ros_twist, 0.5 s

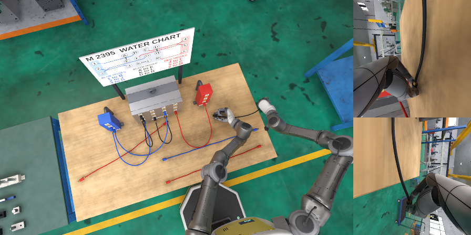R 700 -504 43, 38 -66 -64, 87 50 0, 2, tips 16 38 135, 20 63 136, 7 48 68, -11 47 60. L 711 -163 13, 31 70 -64, -91 41 0, 4, tips 16 -36 135, 16 -65 137, 6 -47 80, -11 -44 71. Base. Camera 458 199 1350, 23 -8 -97, -29 -96 1

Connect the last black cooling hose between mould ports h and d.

right_twist: {linear: {x: 0.000, y: 0.000, z: 0.000}, angular: {x: 0.00, y: 0.00, z: 0.00}}
right_gripper: {position: 0.000}
right_thumb: {thumb_x: 0.004, thumb_y: 0.000, thumb_z: 0.000}
right_index: {index_x: 0.002, index_y: -0.006, index_z: -0.003}
right_middle: {middle_x: 0.000, middle_y: 0.000, middle_z: 0.000}
right_ring: {ring_x: 0.000, ring_y: 0.000, ring_z: 0.000}
left_twist: {linear: {x: -0.005, y: -0.010, z: 0.038}, angular: {x: 0.00, y: 0.00, z: 0.00}}
left_gripper: {position: 0.000}
left_thumb: {thumb_x: 0.009, thumb_y: -0.073, thumb_z: -0.040}
left_index: {index_x: 0.016, index_y: 0.070, index_z: -0.046}
left_middle: {middle_x: 0.002, middle_y: 0.000, middle_z: -0.008}
left_ring: {ring_x: 0.000, ring_y: -0.001, ring_z: -0.008}
cmd_vel: {linear: {x: 0.000, y: 0.000}, angular: {z: 0.000}}
